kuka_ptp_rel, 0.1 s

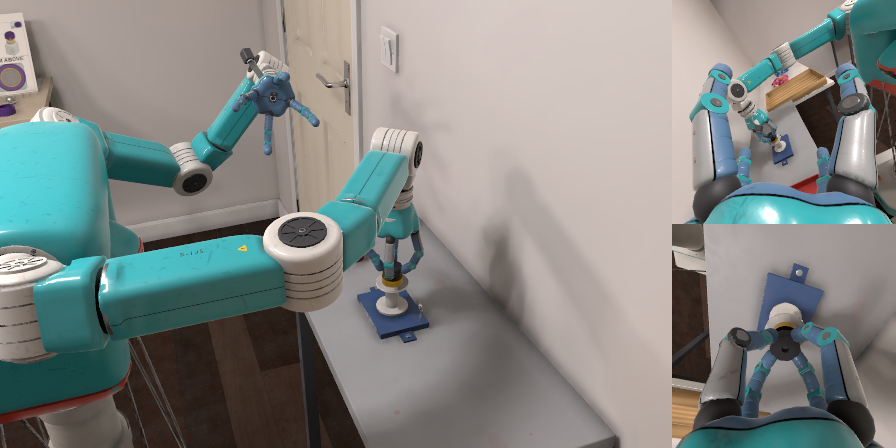R joints 89 28 -66 61 -91 95 -100, 563 -98 102, -2 2 -100, 87 -49 -3, 26, tips 0 -18 123, 20 0 122, 0 22 122, -20 0 122. L joints 48 31 4 97 -61 87 -112, 440 149 309, -17 -98 -7, -95 14 30, 126, tips 0 73 123, 73 0 123, 0 -73 123, -73 0 123. Torso joints 413. Base. Camera 211 -918 711, 26 82 -51, 95 -32 -4

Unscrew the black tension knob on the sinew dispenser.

R: PTP_REL {A1 0.15, A2 -0.08, A3 -0.24, A4 -0.33, A5 0.13, A6 -0.08, A7 -12.94}
R: GRIP(11.0)
